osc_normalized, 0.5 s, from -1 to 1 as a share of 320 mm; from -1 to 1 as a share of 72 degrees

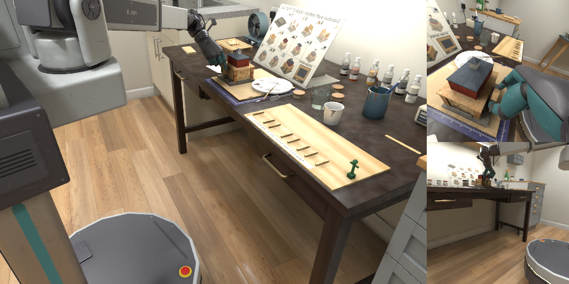R 685 177 836, 39 -11 -91, -27 -96 0, 8, tips 16 28 122, 16 68 123, 7 33 70, -8 29 64, -17 31 57. Base. Camera -150 -777 1267, 53 65 -54, 77 -64 -2

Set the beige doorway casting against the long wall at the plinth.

[0.003, 0.006, -0.023, 0.000, 0.000, 0.000, 1.00, -0.001, -0.009, 0.003, -0.003, 0.009, 0.003, 0.000, 0.000, 0.000, 0.000, 0.000, 0.000, 0.000, 0.000, 0.000, 0.000, 0.000, 0.000]
